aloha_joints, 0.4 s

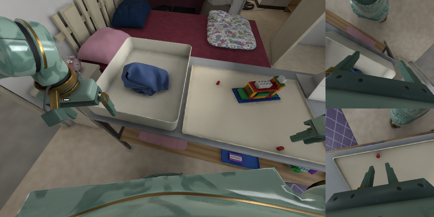R joints -38 50 58 132 123 -136 73, 242 -492 109, 0 0 -100, 26 97 0, 32. L joints 95 53 -76 138 137 -123 127, 357 193 195, 0 0 -100, 0 100 0, 110. Torso joints 254. Base. Camera 168 -6 513, 51 -4 -86, -8 -100 0
[1.659, 0.921, -1.324, 2.401, 2.387, -2.143, 2.220, 1.00, -0.663, 0.875, 1.004, 2.303, 2.146, -2.378, 1.270, 0.29, 0.254, 0.000, 0.000, 0.000]

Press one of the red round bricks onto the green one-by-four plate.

[1.665, 0.920, -1.324, 2.401, 2.392, -2.144, 2.222, 1.00, -0.544, 0.723, 0.820, 2.258, 1.908, -2.343, 1.174, 0.29, 0.253, 0.000, 0.000, 0.001]
